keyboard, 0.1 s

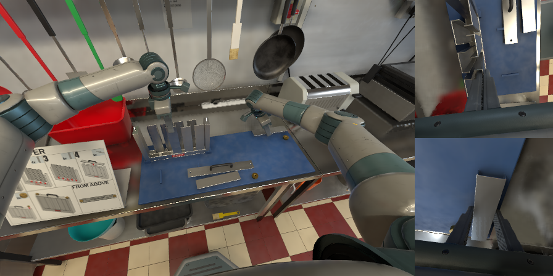R 336 680 644, 46 88 9, -19 0 98, 41. L -150 487 471, 2 100 3, 19 2 -98, 1. Base. Head -12 49. Camera 710, 0 76 66, 100 0 0

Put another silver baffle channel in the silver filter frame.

R> x10 L> x1
